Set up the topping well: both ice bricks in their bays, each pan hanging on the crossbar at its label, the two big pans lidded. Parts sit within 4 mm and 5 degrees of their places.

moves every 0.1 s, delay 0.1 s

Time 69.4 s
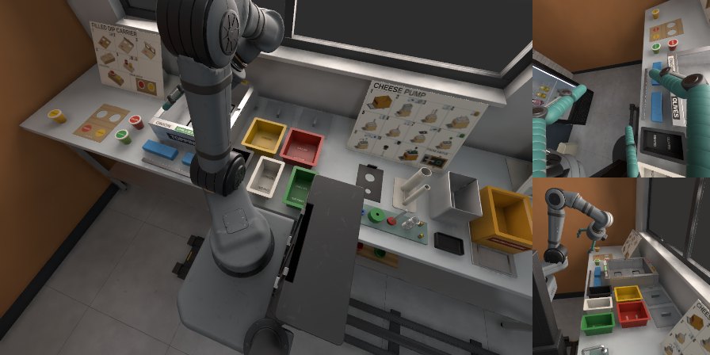C560 R442610372423562488472484595128e478539332 E430560

hold
B501500497
B505500488
B511500476
B517500465
B522501454
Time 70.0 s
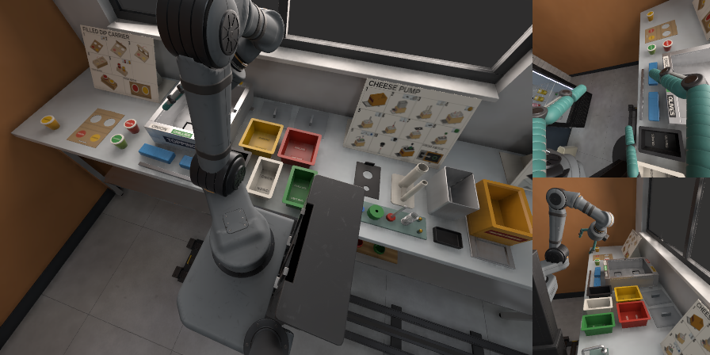C560 R442610372423562488472484595128e477539332 E430560

B526502444
B530503437
B534505430
B536507425
B536509423
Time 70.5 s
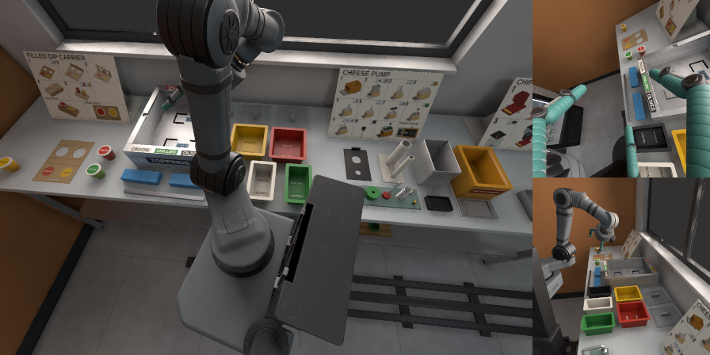C560 R442610372423562488472484595128e478539331 E430560

B536511422
B534513423
B532515427
B529516432
B525515438
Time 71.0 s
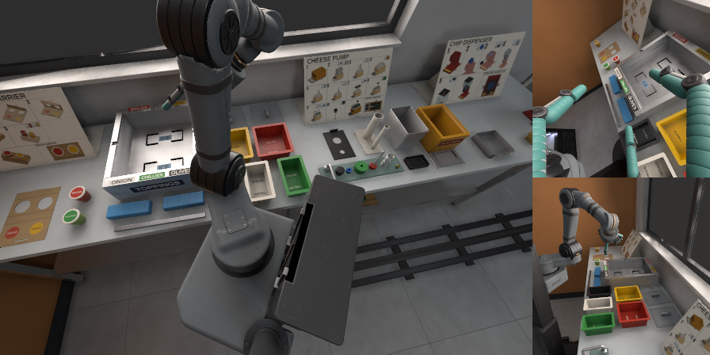C560 R442610372423562487472484595128e478539332 E430560

B521513446
B516512455
B512510467
B508506479
B503503490
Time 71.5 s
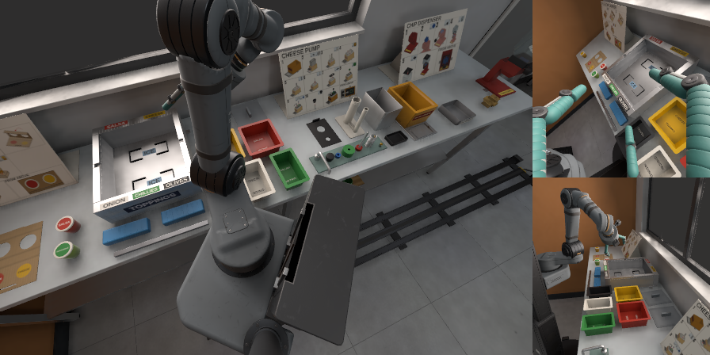C560 R442610372423562488472484595128e478539333 E430560

hold
hold
hold
hold
hold
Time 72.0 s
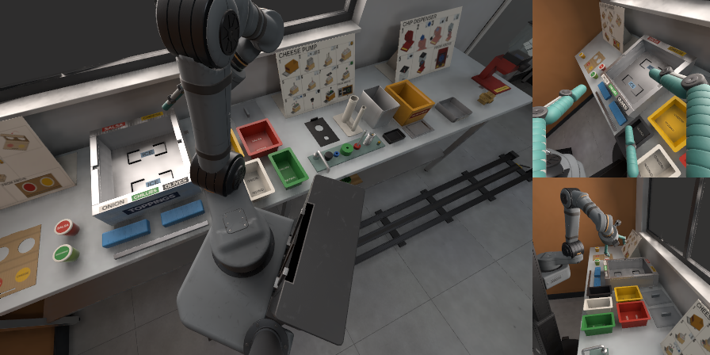C560 R442610372423562488472484595128e478539332 E430560

R500503500e500503500
R501510500e500510500
R500518500e500518500
R499524500e500522501
R499526500e500522502
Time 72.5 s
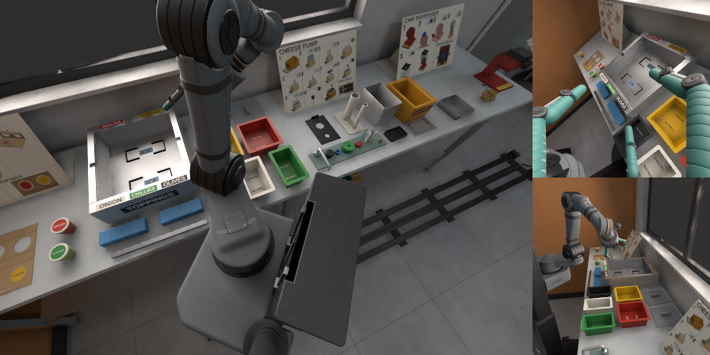C560 R442610372423562488472484595128e478538332 E430560

R500524500e500521501
R501522500e500521500
R500520500e500521499
R500521500e500521499
R500520500e500521499
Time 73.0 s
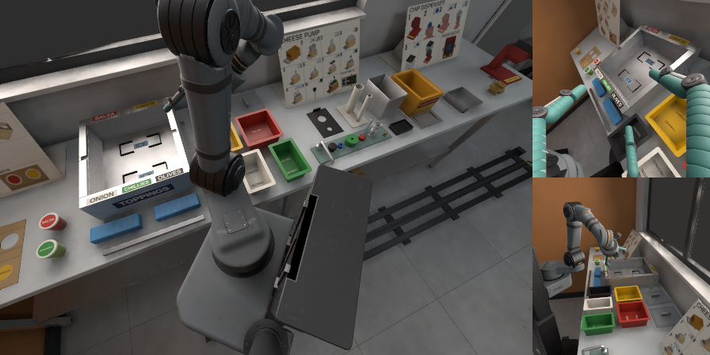C560 R442612372423562488472484595128e478538333 E430560

R500515500e499520497
R500507500e499513497
hold
hold
hold
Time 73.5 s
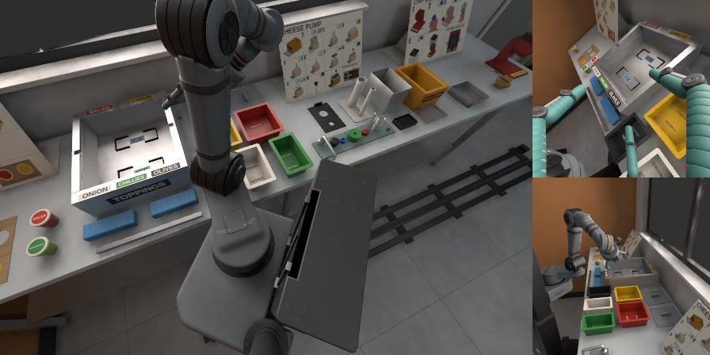C560 R442609372423563488472484595128e477539332 E430560

hold
E501500
E514496
E542489
E573480
E593474
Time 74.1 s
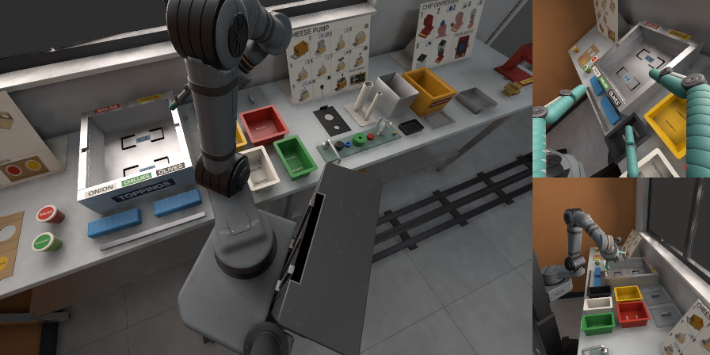C559 R450610375422562492478484596128e483539333 E433559

E593474
E571480
hold
hold
hold
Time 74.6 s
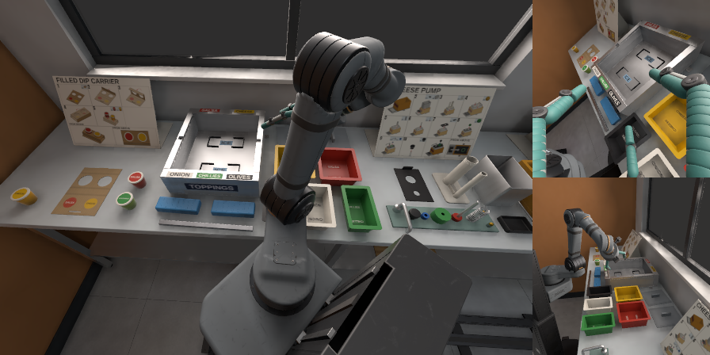C552 R512612381426562524518484597128e526541329 E457552

hold
hold
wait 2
R487504499501498497470
R472509499502495494500
R457513498503492491500
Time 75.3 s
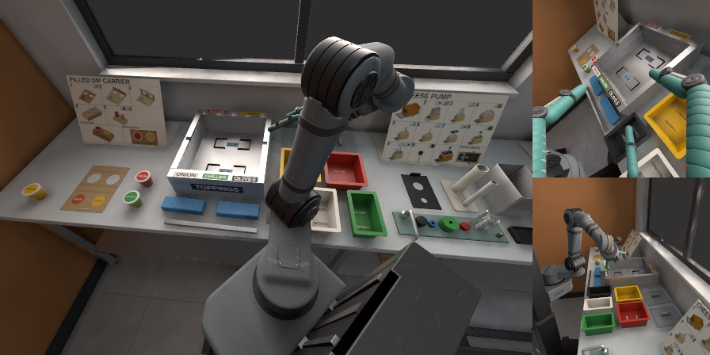C552 R513613381427563525519483597127e525541328 E458552

R450516498504491489500
R448517497504490488500
R449517496504490487500
R449517495504489487500
R450518494504489486500
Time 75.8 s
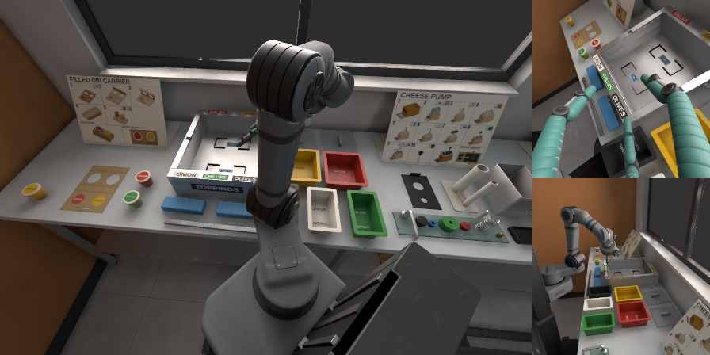C552 R488622380437576518498475597098e505540322 E458552

R451518493505489486500
R451519491505488486500
R453519490505488486500
R457519490506488486500
R459519489506488486500
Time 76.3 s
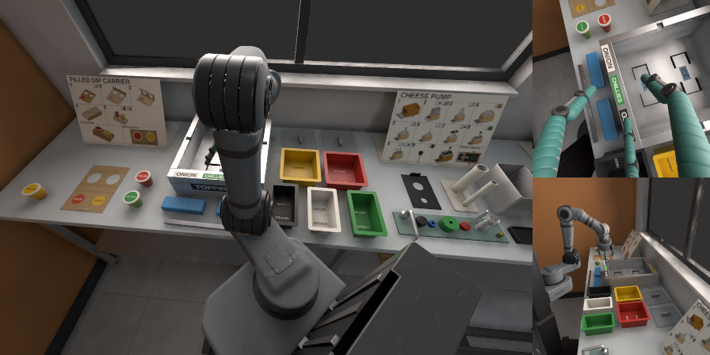C552 R461632376455589512470472591098e488540315 E458552

R462519488505489486500
R464519487505488485500
R466519486505488485500
R469519485506488486500
R472518485506488487500
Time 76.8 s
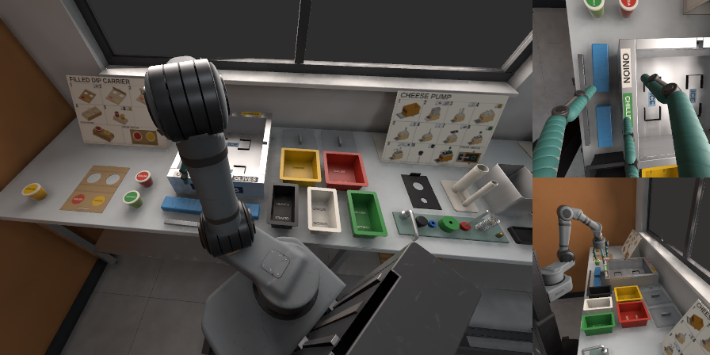C552 R440642369478597512443477579098e474541312 E458552

R474518484505488486500
R478519484505489486500
R482525485505490489500
R487530488504492492500
R494529493502496495500
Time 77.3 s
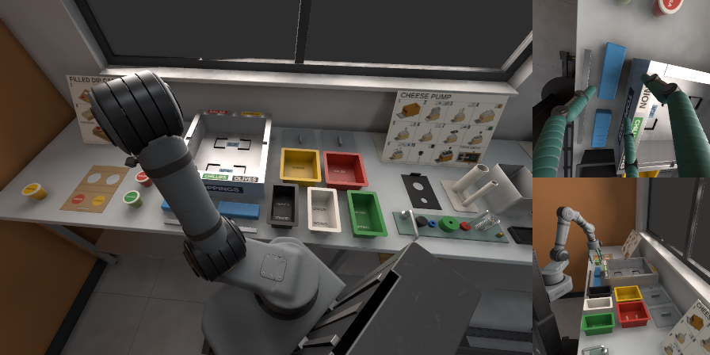C552 R427654361499598519423487563098e457545311 E458552

R498525497
R500514500500499500500
hold
hold
hold
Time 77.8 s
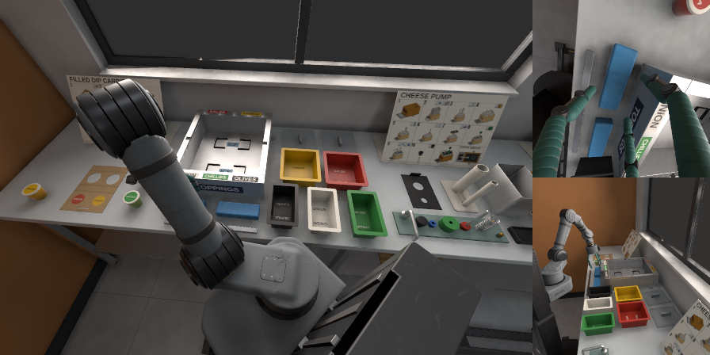C552 R425664359503598520420490559098e450549314 E458552

R496510502500501500500
R492521505
R494527507500501500500
R498527508
R500522505
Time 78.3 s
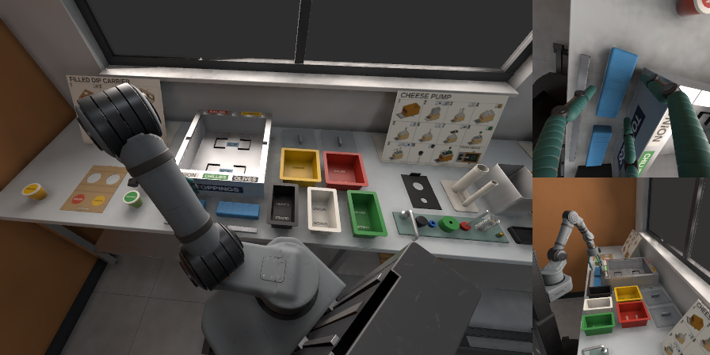C552 R423671361503598520421490560098e445553318 E458552

R501516502
R500509500
hold
hold
hold
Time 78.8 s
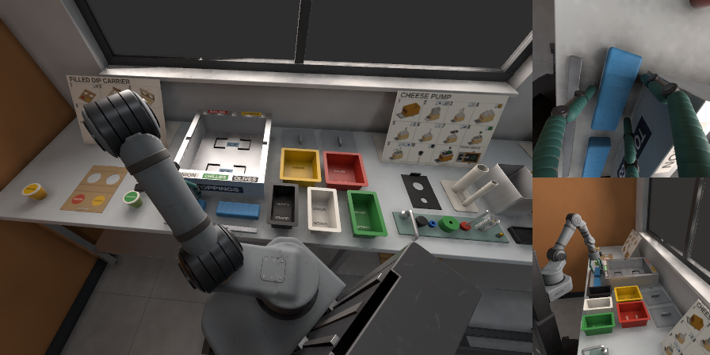C552 R423679363503598520421490560098e442558322 E458552

R500500500500500500460
R500500500500500500460
R500500500500500500460
R500500500500500500460
R500500500500500500460
R500500500500500500490
